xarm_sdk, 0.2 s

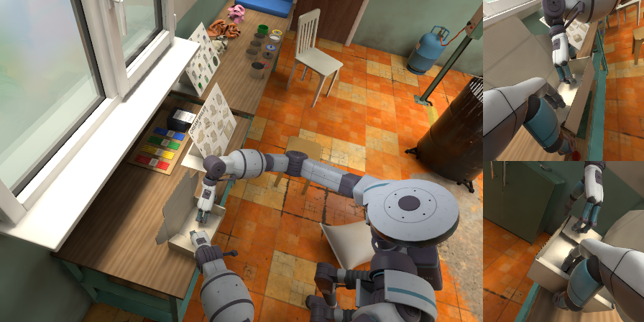R 825 -73 24, 0 -4 -100, 5 100 -4, 53, tips 22 21 153, 29 96 154, 6 91 154. L 774 135 73, 0 -1 -100, -64 76 -1, 76, tips 22 -11 153, 30 -102 154, 6 -112 155. Base. Camera 629 639 1328, 8 -64 -77, -95 -27 13
right.set_servo_cartesian([824.7, -72.5, 23.9, -177.9, -0.1, 176.9])
right.set_gripper_position(379)
right.move_thumb(21.5, 20.5, 153.2)
right.move_index(29.5, 96.4, 154.0)
right.move_middle(5.9, 91.4, 154.0)
left.set_servo_cartesian([774.1, 135.2, 72.9, -179.6, -0.1, -139.9])
left.set_gripper_position(542)
left.move_thumb(21.6, -10.7, 153.1)
left.move_index(30.1, -101.6, 154.1)
left.move_middle(6.0, -112.3, 154.5)
base.move(0.0, 0.0, 0.0)

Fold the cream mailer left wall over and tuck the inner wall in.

right.set_servo_cartesian([824.8, -75.5, 8.0, -175.6, -0.1, 177.2])
right.set_gripper_position(271)
right.move_thumb(21.4, 27.6, 152.5)
right.move_index(30.2, 88.8, 153.9)
right.move_middle(5.9, 91.2, 154.1)
left.set_servo_cartesian([780.6, 142.4, 70.5, -180.0, -0.5, -148.0])
left.set_gripper_position(485)
left.move_thumb(21.6, -14.7, 153.1)
left.move_index(30.1, -96.5, 154.1)
left.move_middle(6.0, -108.1, 154.6)
base.move(0.0, -0.1, 0.0)
